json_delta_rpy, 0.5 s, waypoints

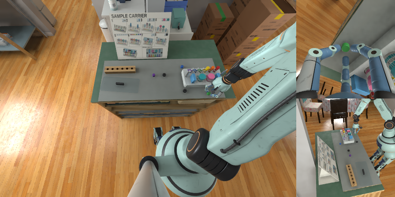R 302 -245 867, 0 -1 -100, 99 10 0, 28, tips 0 -22 147, 19 11 147, -19 11 146. Base. Camera 29 208 1493, 36 -2 -93, -4 -100 0

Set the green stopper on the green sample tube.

{"arm": {"position": {"x": 0.4, "y": 0.0, "z": -22.4}, "rotation": {"roll": 0.2, "pitch": -0.1, "yaw": 0.0}, "grip": 0.19, "thumb": {"thumb_x": 0.0, "thumb_y": 0.7, "thumb_z": -0.2}, "index": {"index_x": -0.5, "index_y": -0.5, "index_z": -0.3}, "middle": {"middle_x": 0.3, "middle_y": -0.4, "middle_z": 0.4}}, "base": {"forward": 0.0, "left": 0.2, "turn_left": 0.0}}
